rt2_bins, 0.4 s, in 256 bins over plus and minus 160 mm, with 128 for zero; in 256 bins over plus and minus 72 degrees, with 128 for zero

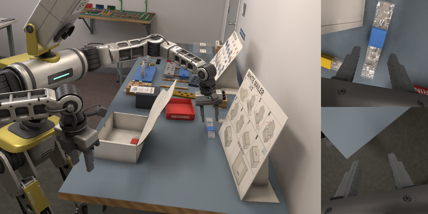R 408 -226 139, 1 18 -98, 100 -3 0, 44. L 540 415 53, 17 9 -98, -88 -44 -19, 46. Base. Camera 936 -789 677, -42 80 -43, 87 49 7

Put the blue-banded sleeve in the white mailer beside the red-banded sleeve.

0 128 128 128 128 128 128 153 132 131 106 128 128 128 149 128 128 128
